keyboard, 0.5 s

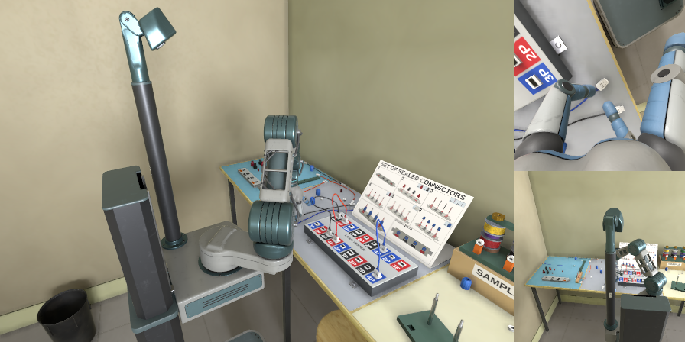R 109 671 1016, -1 100 0, -66 -1 75, 25, tips 0 -22 157, 124 0 138, 0 22 157, -124 0 138. Base. Camera 731, -2 40 92, 100 5 0

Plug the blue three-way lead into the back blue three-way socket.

> f6 q1 x1
